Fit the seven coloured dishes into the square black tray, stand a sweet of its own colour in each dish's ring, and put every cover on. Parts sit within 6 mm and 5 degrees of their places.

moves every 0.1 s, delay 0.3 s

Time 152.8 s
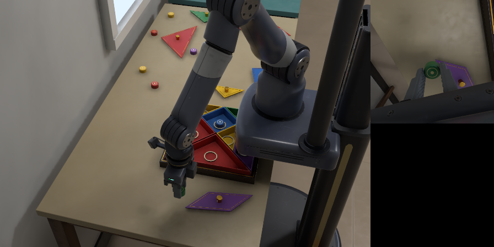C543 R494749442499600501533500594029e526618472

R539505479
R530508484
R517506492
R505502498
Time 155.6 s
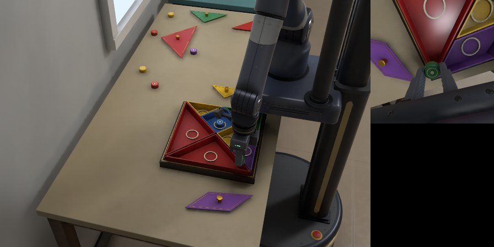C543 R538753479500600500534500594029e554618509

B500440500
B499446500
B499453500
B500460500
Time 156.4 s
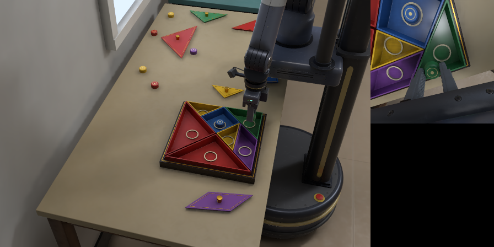C543 R551753525499600500534500594029e568618557

hold
hold
hold
hold
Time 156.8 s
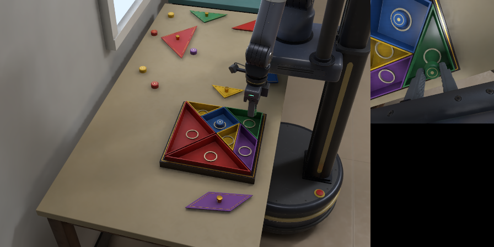C543 R552753529499600500534500594029e569618564

R498507504
R497515506
R498519505
R500519502
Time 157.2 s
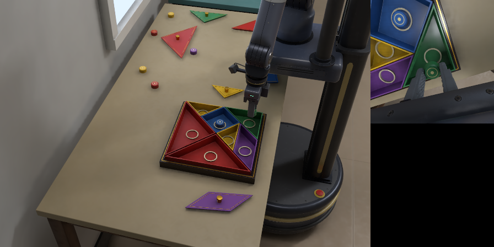C543 R552753529499600500534500594029e569618563

R500518501
R500515500
R500510500
R500506501
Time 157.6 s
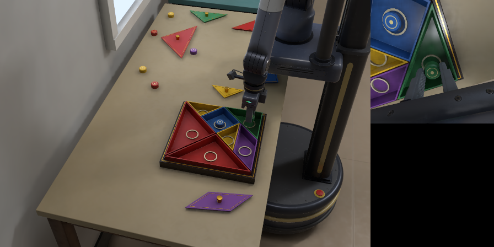C543 R551761531500600500534500594029e566623559

hold
hold
hold
R500500500500500500508
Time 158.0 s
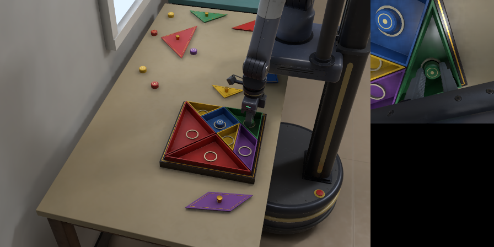C543 R551766531499600500534500594029e564627556

hold
hold
hold
R501497501
R501486501
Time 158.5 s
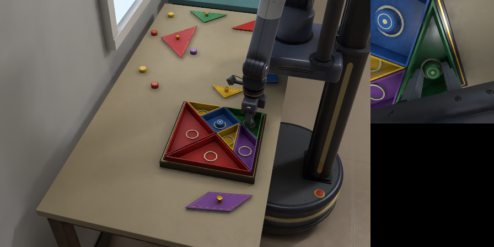C543 R551766531499600500534500594037e564627556

R498475504
R488474516
R478480530500500500509
R472489539
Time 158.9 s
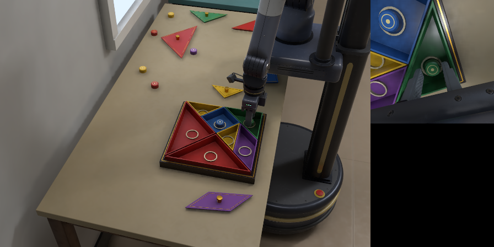C543 R551762531499600500534500594037e565625558

R470495543
R471499544
R473499544
R474499545501499500500
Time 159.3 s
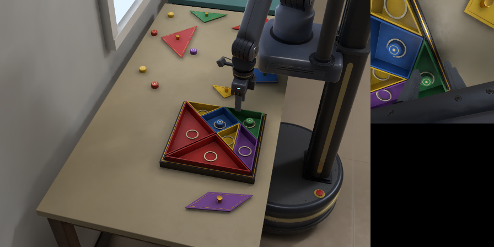C543 R541755544500600500534501594046e562618568

R475500547
R477500547
R478500547
R479500548
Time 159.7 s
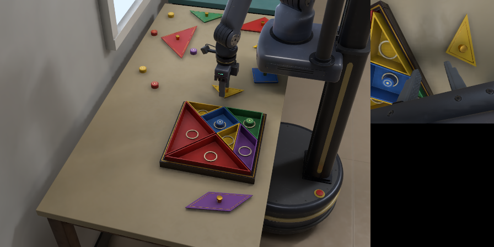C543 R529754563500600500533500594046e553616580

R480500549
R482499548500499501500
R483499549
R485500550
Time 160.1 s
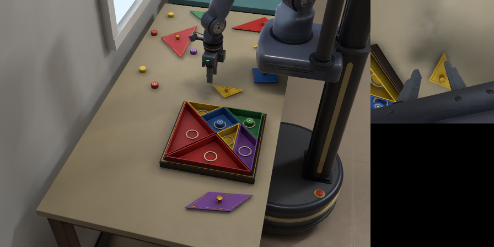C543 R519754583500600500533500594046e545616593

R486500550
R488500551
R489500551
R490500551
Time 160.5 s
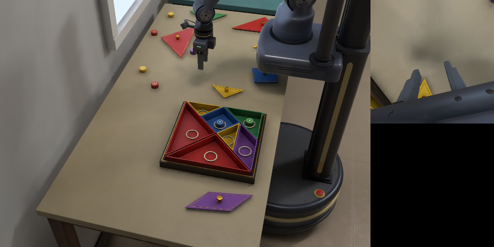C543 R511754604499600499532501595046e540616607

R491500551
R493503550
R495507549501499500500
R497513538
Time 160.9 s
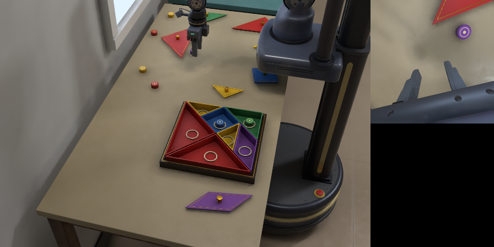C543 R506755626499600499532501595046e538617622

R498517526
R499512513
hold
hold
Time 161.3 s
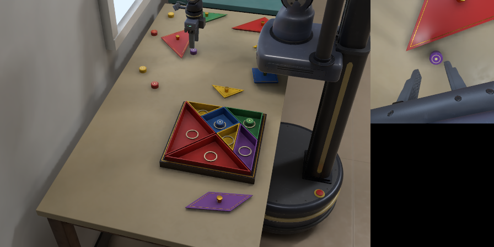C543 R503759645499600500531500595046e536621635

hold
hold
hold
R501500499
